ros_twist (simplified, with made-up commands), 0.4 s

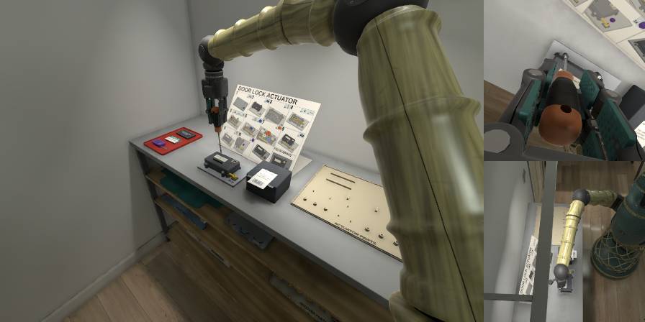R 883 -53 197, 0 -1 -100, -57 -82 1, 30. Base. Camera 138 -15 491, 82 -15 -55, -17 -98 0

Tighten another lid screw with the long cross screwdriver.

twist: {linear: {x: -0.006, y: 0.004, z: -0.002}, angular: {x: 0.00, y: 0.03, z: 2.14}}
gripper: {position: 0.000}
cmd_vel: {linear: {x: 0.000, y: 0.000}, angular: {z: 0.000}}
